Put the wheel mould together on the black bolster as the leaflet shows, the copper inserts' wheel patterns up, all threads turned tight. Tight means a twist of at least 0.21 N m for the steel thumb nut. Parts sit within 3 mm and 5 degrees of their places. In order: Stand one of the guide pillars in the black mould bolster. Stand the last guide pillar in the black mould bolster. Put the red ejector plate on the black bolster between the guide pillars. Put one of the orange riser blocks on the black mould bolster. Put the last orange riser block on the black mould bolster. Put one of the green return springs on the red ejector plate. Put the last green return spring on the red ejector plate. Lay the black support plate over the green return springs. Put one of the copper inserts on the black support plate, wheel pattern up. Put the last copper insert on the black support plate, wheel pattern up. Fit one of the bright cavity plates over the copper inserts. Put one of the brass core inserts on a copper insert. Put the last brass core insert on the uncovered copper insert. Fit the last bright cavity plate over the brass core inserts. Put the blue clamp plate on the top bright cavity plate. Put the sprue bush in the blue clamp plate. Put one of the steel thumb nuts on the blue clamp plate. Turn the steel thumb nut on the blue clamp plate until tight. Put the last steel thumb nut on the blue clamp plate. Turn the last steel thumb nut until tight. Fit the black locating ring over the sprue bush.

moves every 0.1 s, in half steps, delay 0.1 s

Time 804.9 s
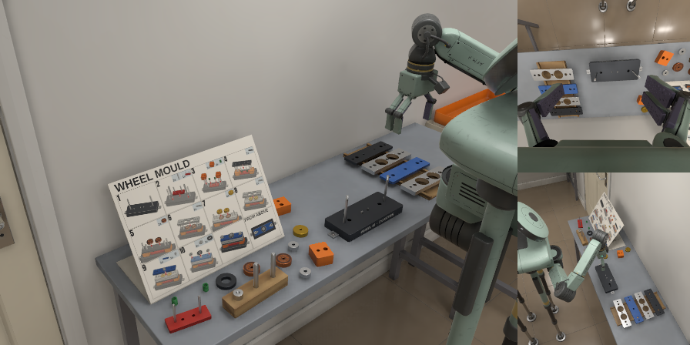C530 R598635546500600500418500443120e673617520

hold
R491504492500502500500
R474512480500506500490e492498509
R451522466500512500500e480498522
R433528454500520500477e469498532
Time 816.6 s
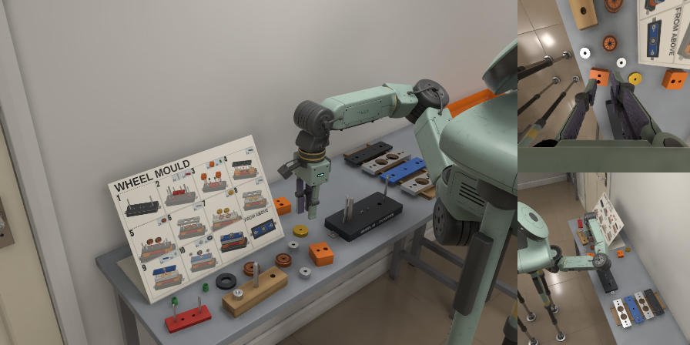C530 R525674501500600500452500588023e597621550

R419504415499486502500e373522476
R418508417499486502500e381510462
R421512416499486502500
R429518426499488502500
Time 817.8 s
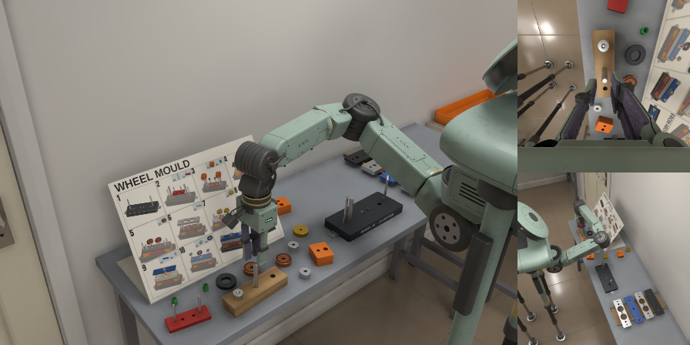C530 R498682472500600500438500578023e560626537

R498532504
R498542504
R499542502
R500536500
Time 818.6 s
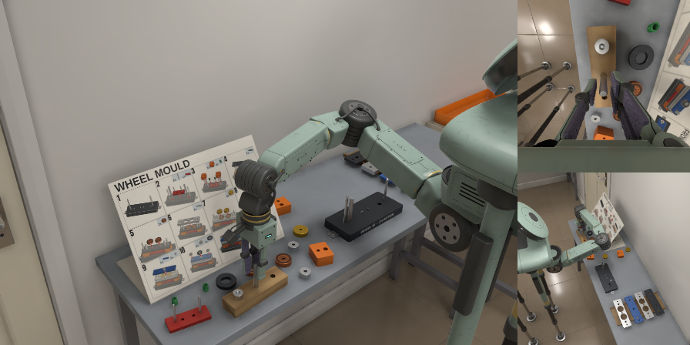C530 R497694472500600500438500578023e559631538

R500500500500500500477
hold
hold
hold
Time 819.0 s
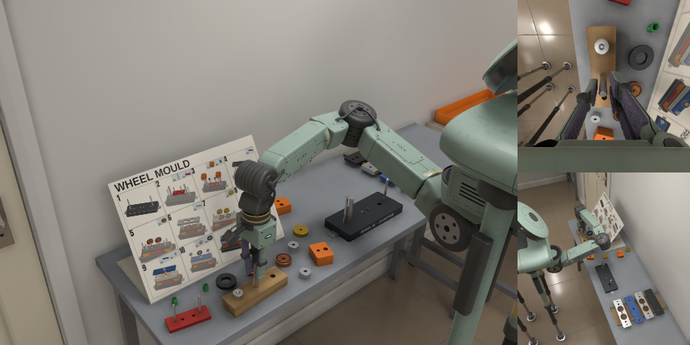C530 R497694472500600500438500578013e559631538

hold
hold
hold
hold
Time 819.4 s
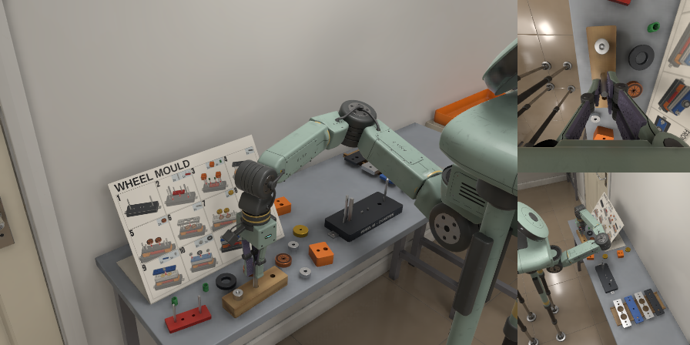C530 R497694472500600500438500578009e559631538

hold
hold
R500484500
R500470500
R500460500
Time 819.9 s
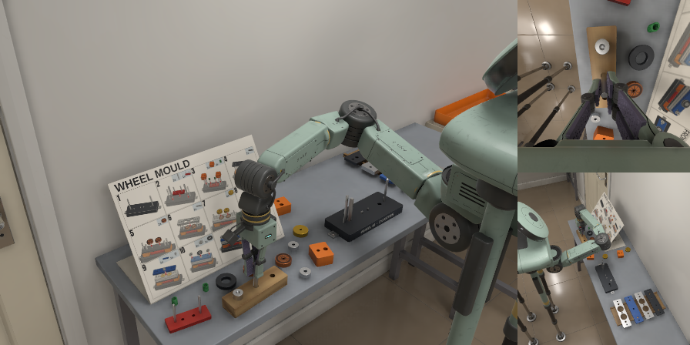C530 R497692472500600500438500578009e560630538

R503458503500502500500
R516448518500520500500
R535442535500540500500
R557448555501558498500e571484537
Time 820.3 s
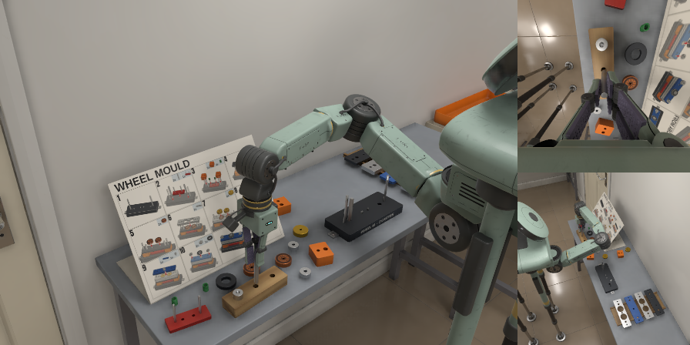C530 R499682475499600500445500584009e565624539

R574458571501572498500e585500545
R581468580501582498500e605494545
R584474584499588497500
R581478580499588497500
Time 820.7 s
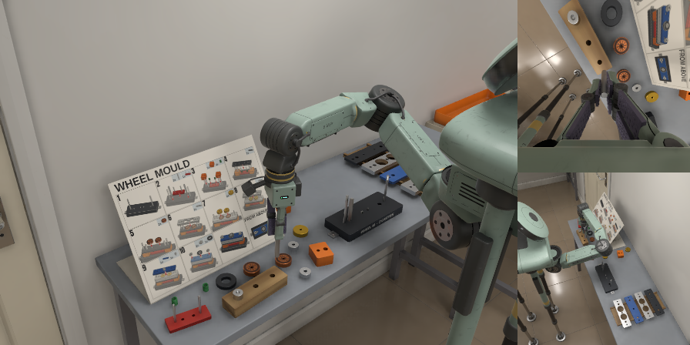C530 R512675487499600500487500599009e580623546

R580478578501592498500e613500525
R577480574501590498500e606508517
R574482575501592498500e613496505
R574482575501592498500
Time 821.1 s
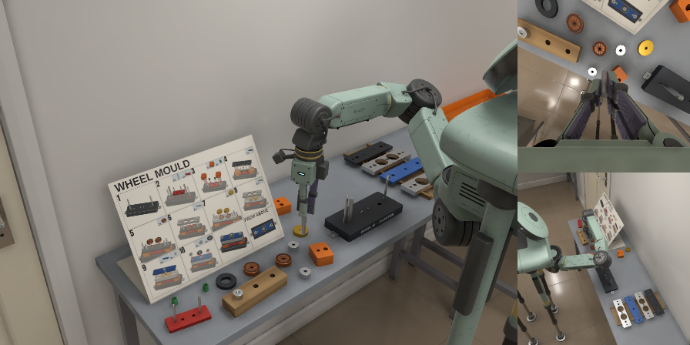C530 R531670505499600500555500583009e611621551

R575480573501592498500
R572480570499590497500e606486476
R572482570498590499500e595510482
R572482572500588500500e591510476
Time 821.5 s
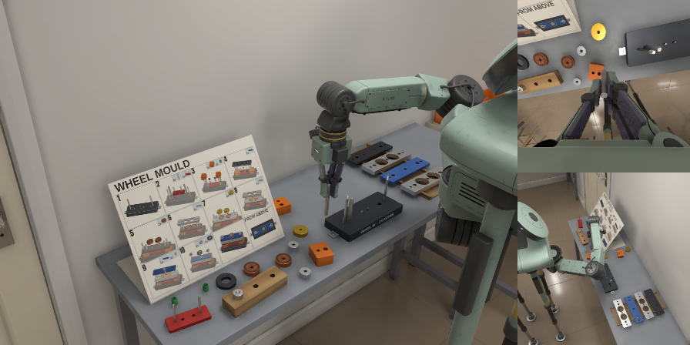C530 R545666518500600500592500539009e629618547

R573480574501592498500e593492461
R573480573501590498500
R576480576501592498500
R580480578501588498500
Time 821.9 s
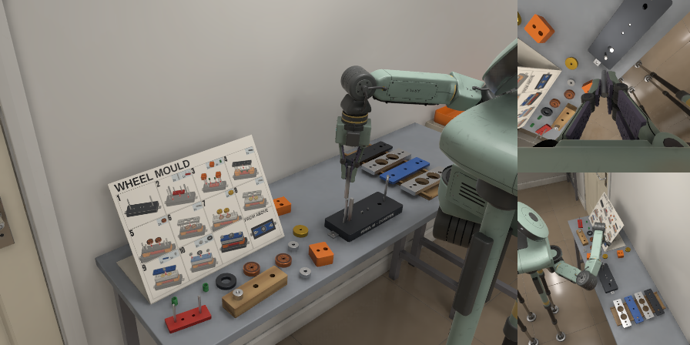C530 R560662533500600500597500475009e649618540

R581480580501586498500e565500456
R583482581500584500500e555518467
R581490580500580500500e549512467
R576510576501572498500e542502463
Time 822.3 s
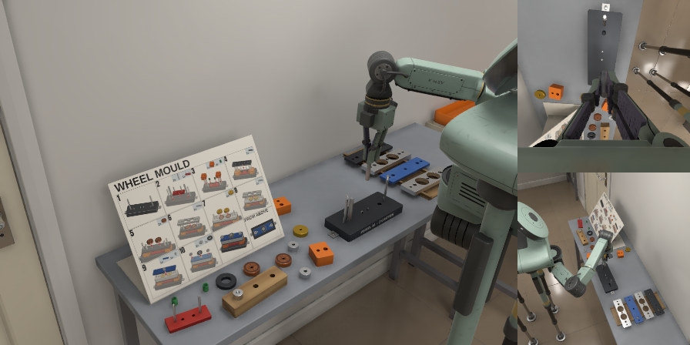C530 R579658551499600499557500418009e665618528

R569532568501562498500e535506469
R541570541501536498500e527524488
R515598515e520540504
R500604500503502499500
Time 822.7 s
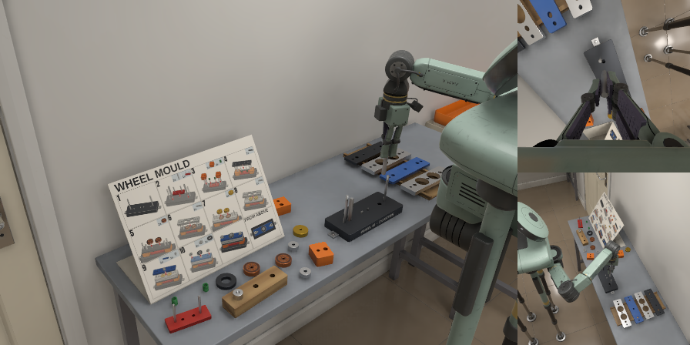C530 R591667563500600499524499403009e671622525

R496590498
R498566499
R498550499
R500526500
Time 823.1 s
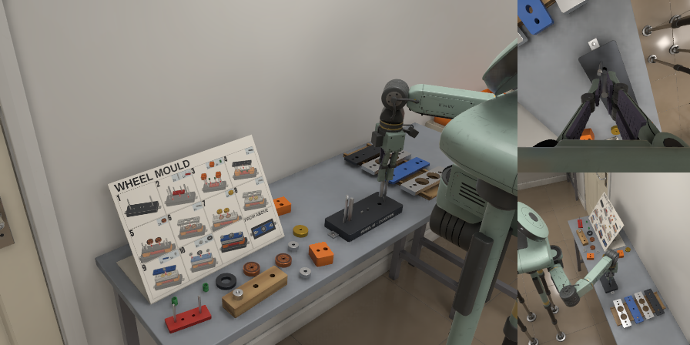C530 R590685563500600500524500403009e673628526

R500508500
hold
hold
hold
R499504497
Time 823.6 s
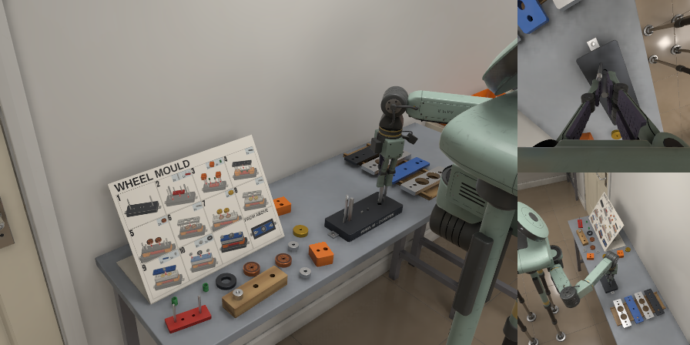C530 R591687563500600500524500403009e673629526

R499508497
R500510500
R500510500
R500510500
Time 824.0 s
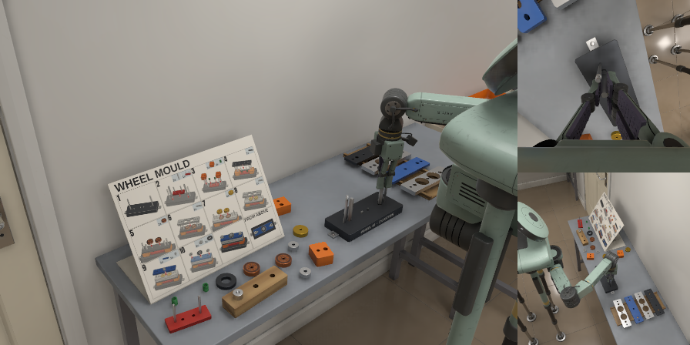C530 R590689562500600500524500403009e673629527

R500510500
R500510500
R500510500
R500510500
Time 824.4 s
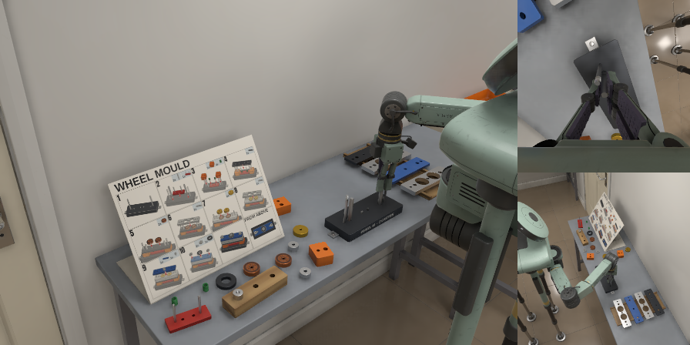C530 R590691562500600500524500403009e673630527

R500510500
R500510500
R500510500
R500508500
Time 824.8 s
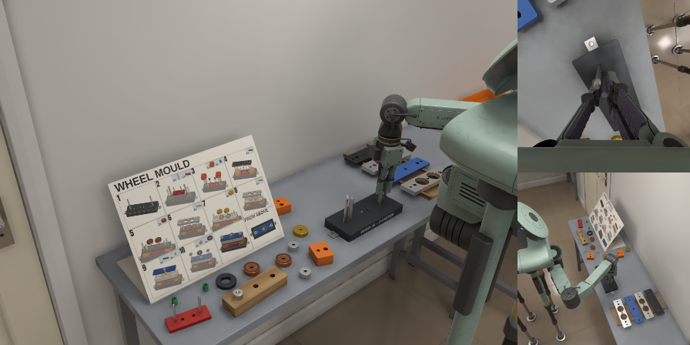C530 R590693562500600500524500403009e674631527

R500508500
R500506500
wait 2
R500500500
R500494500
hold
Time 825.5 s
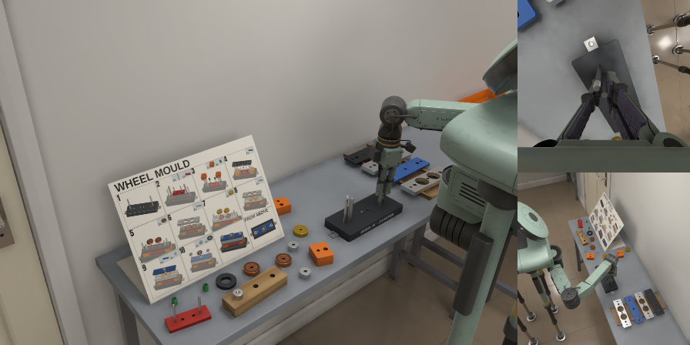C530 R590694562500600500524500403009e674631527

hold
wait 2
R500502500
R500504500
R500506500
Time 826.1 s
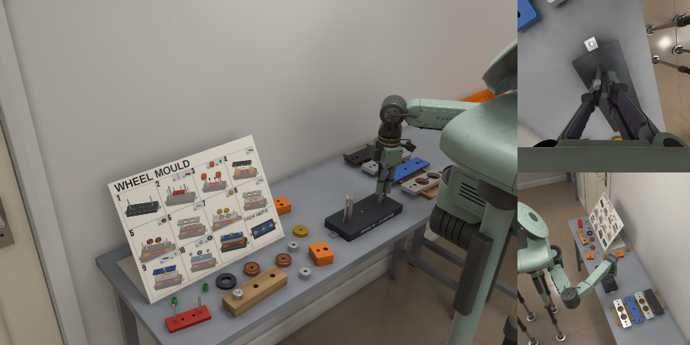C530 R590693562500600500524500403009e674631527

R500506500
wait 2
R500500500
R500494500
hold
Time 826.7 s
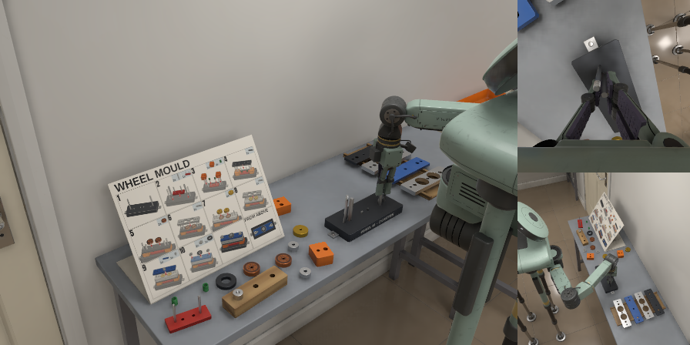C530 R590694562500600500524500403009e674631527

hold
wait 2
R500502500
R500504500
R500506500
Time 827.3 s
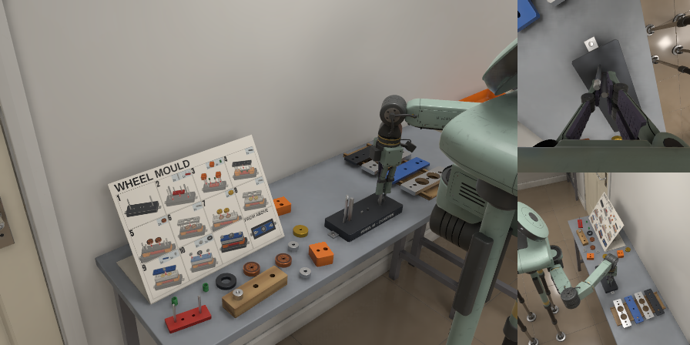C530 R590694562500600500524500403009e674631527

R500506500
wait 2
R500500500
R500494500
hold
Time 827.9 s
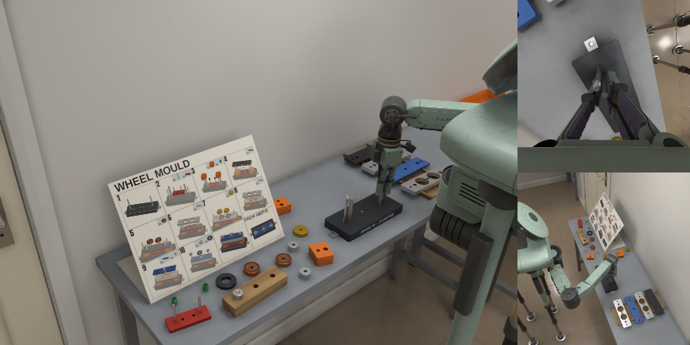C530 R590694562500600500524500403009e674631527

hold
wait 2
R500502500
R499504502
R499506502
